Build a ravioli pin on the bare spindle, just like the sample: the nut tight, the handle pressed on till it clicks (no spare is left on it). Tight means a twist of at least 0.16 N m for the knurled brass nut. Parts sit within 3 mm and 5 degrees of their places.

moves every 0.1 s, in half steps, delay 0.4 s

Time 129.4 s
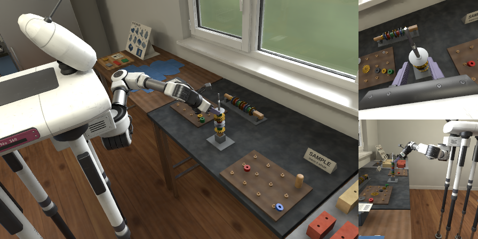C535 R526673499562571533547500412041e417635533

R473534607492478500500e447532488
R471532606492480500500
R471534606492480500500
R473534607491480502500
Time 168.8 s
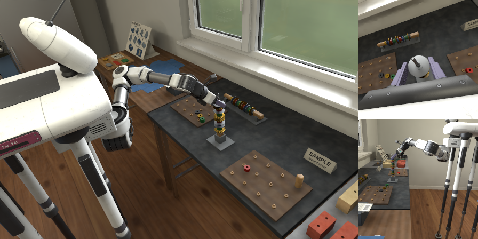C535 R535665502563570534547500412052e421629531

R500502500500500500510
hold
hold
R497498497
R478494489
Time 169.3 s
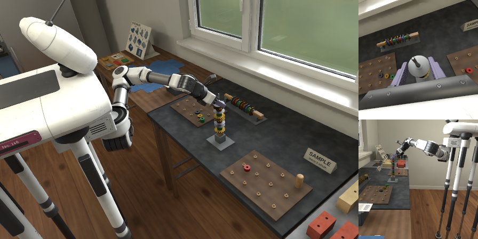C535 R534665502563570533547500412052e421629531

R455488479500500500482
R429486478
R413494486500498500500
R419520522498492500500
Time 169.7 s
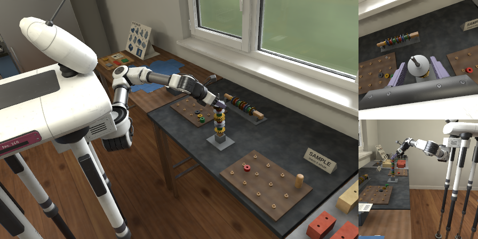C535 R534665502563570533547500412062e421629531

R437546561498488500500
R454562586500486502500
R465566590500488502500e429544486
R478564594500488500500
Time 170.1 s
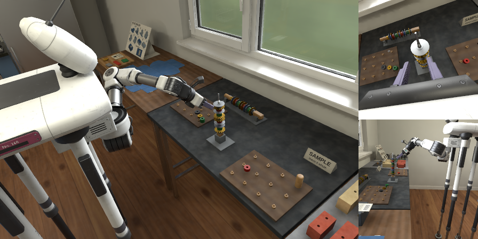C535 R519663498563570534548500412044e410629530

R488562598500486500500
R496562600500486500500
R500562598500488500500
R502560597500488500500
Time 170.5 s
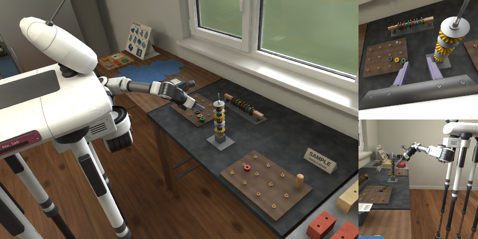C535 R509676516559571539556500417044e393639528

R502560599500488500500
R502560599500488500500
R502560597500488500500e514530503
R501558595502488500500e511524505
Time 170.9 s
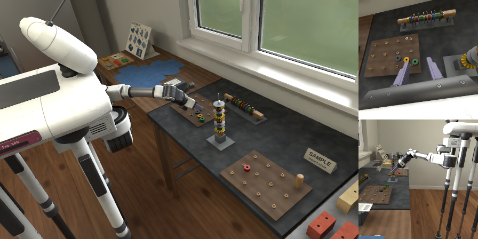C535 R509689537555571544563499422044e387648527

R498556588502490500500
R496546569500492500500
R497528547
R497514522
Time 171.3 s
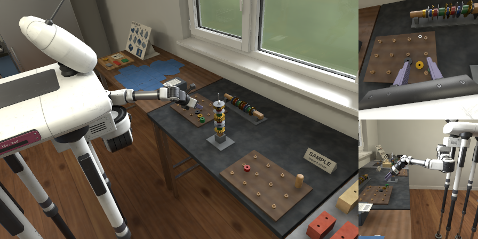C535 R509702558551571549570500428044e388656527

R500504508
hold
hold
hold
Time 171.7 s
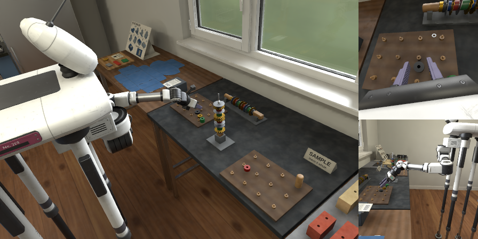C535 R508711571548571551573500431044e390661528

hold
R500496500
hold
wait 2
R501512502
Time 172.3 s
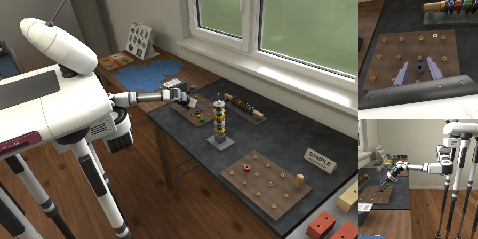C535 R509711571548571551573500431044e390661528

R501526504
R501534502500498500500
R500532500
R500528500
R500524500
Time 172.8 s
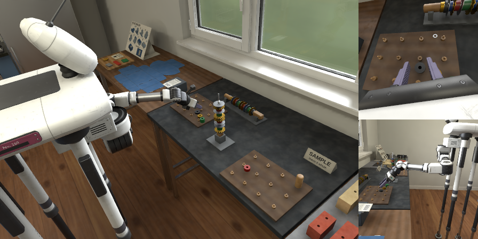C535 R509711571548571551573500431044e390661528

R500514500
hold
R500500500
R500500500500500500484
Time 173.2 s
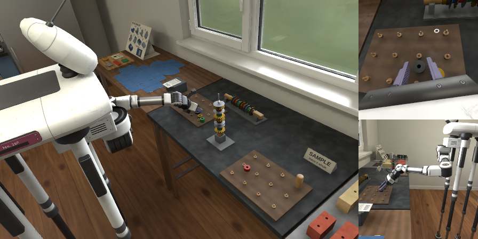C535 R509718572548571552573500432044e391666528

hold
hold
hold
hold
hold
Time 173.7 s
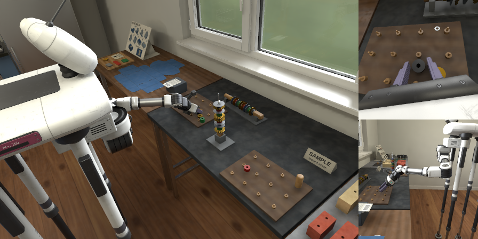C535 R509719572548571552573500432044e391667527

R500488500500500500495
R500466500e497470503
R502440492500502500500
R505418479
R509412461500504500500
R515414444500508500500
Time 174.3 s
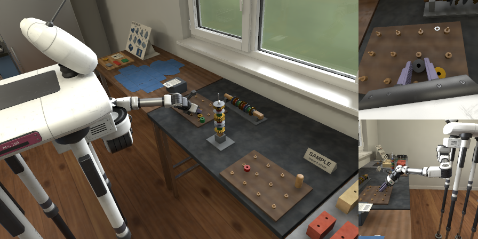C535 R509719572548571552573500432032e391667528

R518420432500512500500
R519420426500512500500e506446501
R519422426500512500500
R519422424500512500500
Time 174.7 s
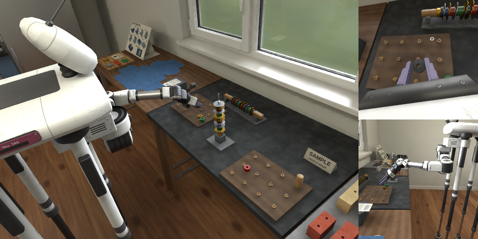C535 R510703567549571551572500431032e390657528

R519422426500510500500
R519422426500510502500
R519422426500510500500
R521422427500510500500
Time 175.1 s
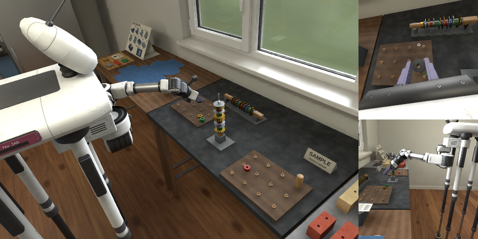C535 R513686552553570547566500425032e391647529

R519422428498512500500
R519422426498512500500
R521424425500512500500
R528430424500512500500
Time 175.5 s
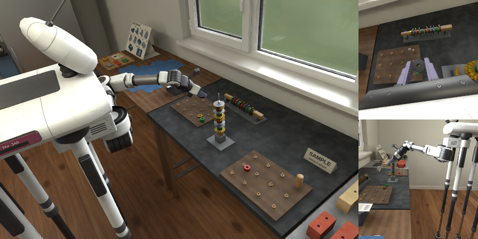C535 R517670537556571543560500420032e395637529

R538444425500512500500
R550464425500510500500
R552486436500506500500
R543500455500504500500e564500507
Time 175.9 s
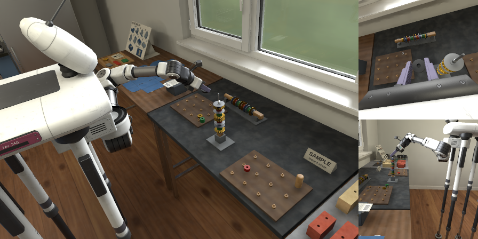C535 R521653521560571538554500416032e402627528

R526504475e547520511
R512504491e523516507
Re506504501
hold
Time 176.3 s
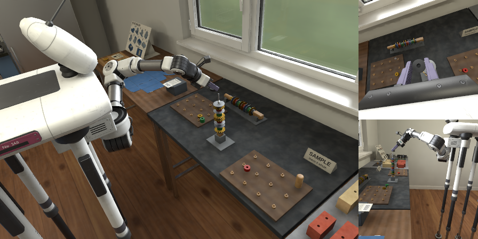C535 R531645505562571534548500412032e415619527

hold
R498514500
R498528500
R498538500
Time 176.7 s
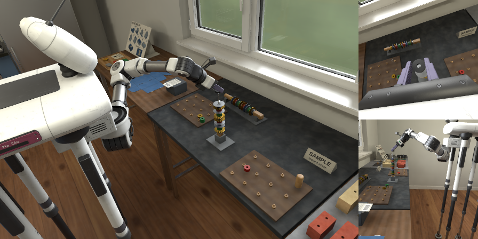C535 R534645502562571533547500412032e421621529

R500542500
R500546500
R500546500
R500538500
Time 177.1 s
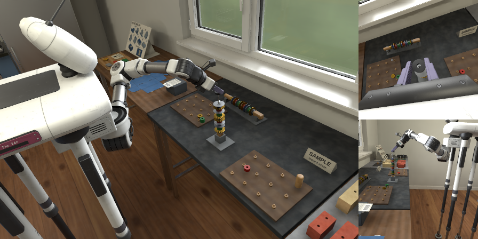C535 R534648502562571533547500412032e421622529

R500528500
hold
R500504500
hold
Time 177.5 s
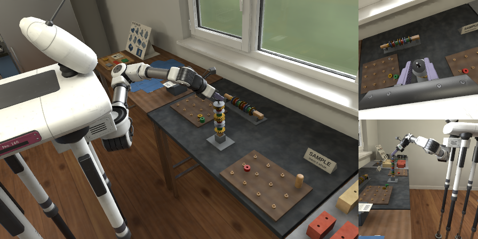C535 R534658502562571533547500412032e421626531

hold
R500500500500500500515
R500500500500500500510
hold
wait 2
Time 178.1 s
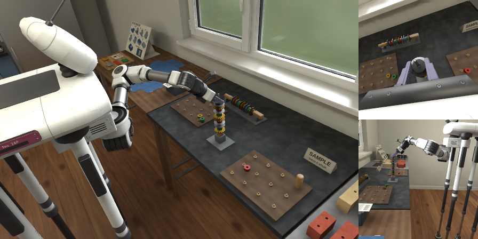C535 R534661502562571533547500412032e421628531

hold
hold
hold
R489496493
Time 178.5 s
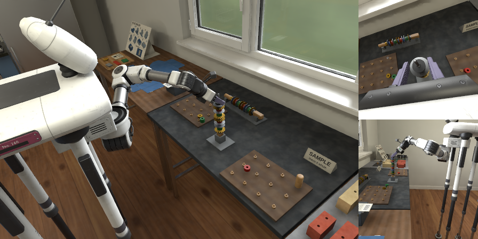C535 R534661502562571533547500412043e421628531

R471488485
R447488488498498501484
R427500506494496507500
R426524534493494513500
R444546563491494514500
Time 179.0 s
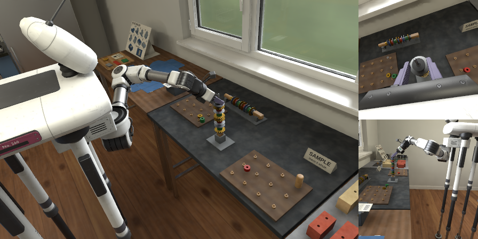C535 R533661501562571533547500412042e420628531

R473560582488492516500
R498564590488490518500
R517562588488490518500
R527560586488492516500
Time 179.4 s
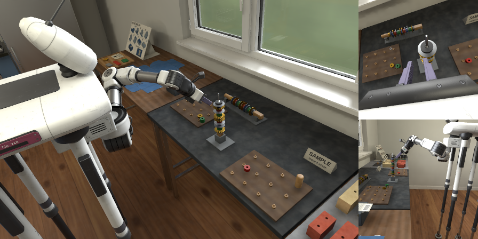C535 R519663505557575532550499413026e408629530

R534558586488492516500
R536558586491492514500
R536558586491492514500
R536558586491492514500
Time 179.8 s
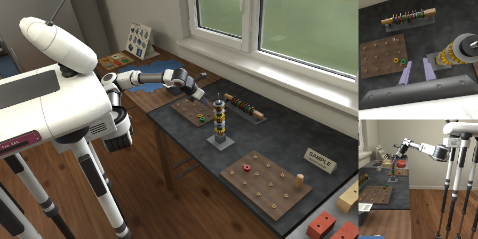C535 R519676523546584528555498417026e404636531

R537556587491492514500
R537556587491494514500
R536556586491492514500
R536556586491492514500
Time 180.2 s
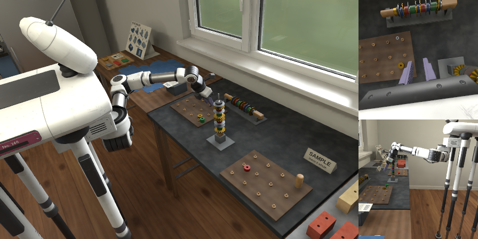C535 R526688541535591523560498420026e414641533

R534554584491492514500
R531554579491492512500
R524546567493494511500
R515534549496496507500
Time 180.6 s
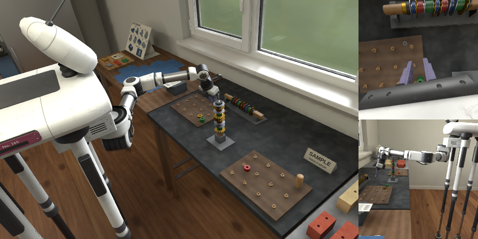C535 R534700560523596518565498424026e428646534

R509518531499498504500
R505508513
hold
hold
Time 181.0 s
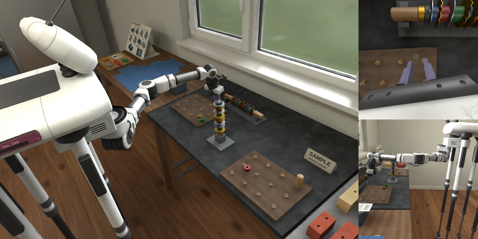C535 R539711575514598512568499427026e447652531

hold
R502514500
R502530499
R500538498
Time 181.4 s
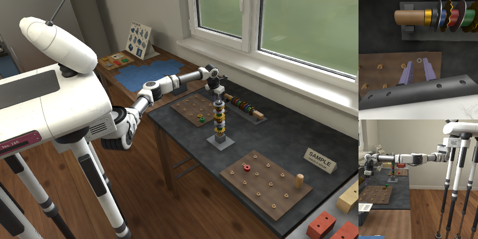C535 R540713578513599512569500427026e452653529

R500534498
R500526500
R500518500
R500508500
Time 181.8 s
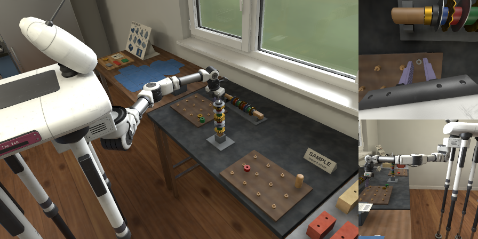C535 R540716578513598512569500427026e452654529

hold
hold
R500504500
R500502500500500500485
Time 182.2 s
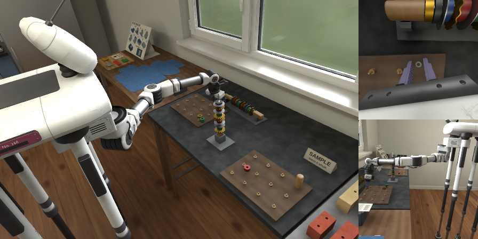C535 R540721578513598512569500427026e452657529

R500500500
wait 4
R500496500500500500496
R500476498
R499450496
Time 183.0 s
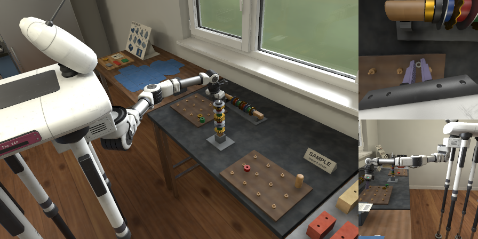C535 R540721578513598512569500427015e452657529

R494424482500502500500
R489412467500504500500
R482412445500506500500
R478420427500508502500
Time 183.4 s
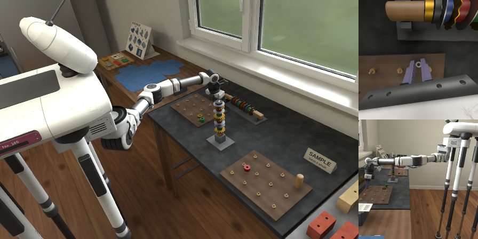C535 R540719577513598512569500427014e452656529

R478424419500508502500
R478424417498508500500
R476424418498508500500e465464502
R476424418498508501500e469466499
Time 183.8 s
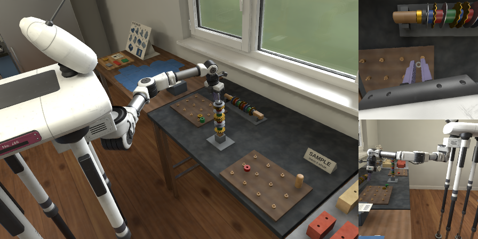C535 R538702571514598512567500425014e445647531

R476424418498508501500
R478426417498508500500
R478424419500508500500
R478424419500508502500
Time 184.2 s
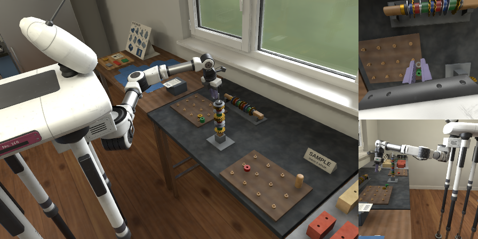C535 R533686554514598512562500422014e435638532

R476424417498510501500
R478426417498510501500
R480426417498510500500
R489432415500510500500
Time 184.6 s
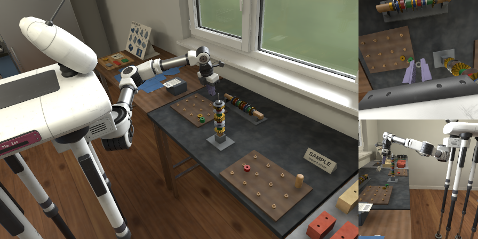C535 R528670536515598511557500418014e430630531

R510450412500508500500
R532470415500506502500
R540490435498506501500
R536502461
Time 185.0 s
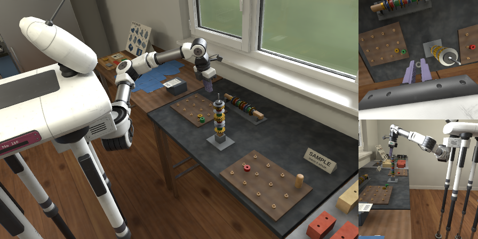C535 R523654519515598509552500414014e428621529

R521504482
hold
hold
hold
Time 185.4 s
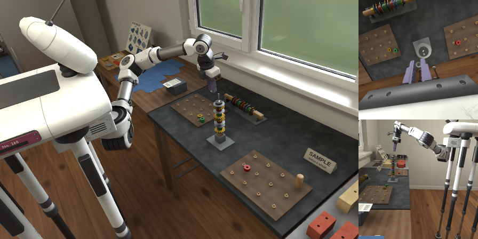C535 R528647502515598509547501412014e436615525

hold
R511502505
R520506511
R517512508
R507518504
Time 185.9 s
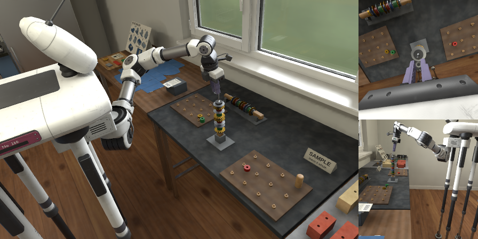C535 R530647500515598508547500412014e439615525

R502520500
R500520502
R500526500
R500530500
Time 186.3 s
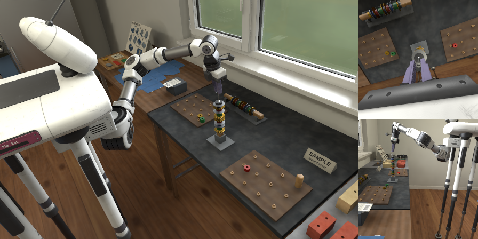C535 R533649501515599508547500412014e441615524

R500530500
R500528500
R500526500e501518506
R500522500
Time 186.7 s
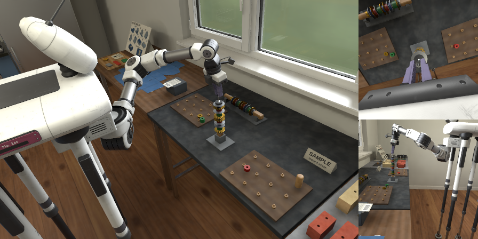C535 R534653502515598508547500412014e441617525

R500512500
hold
hold
hold
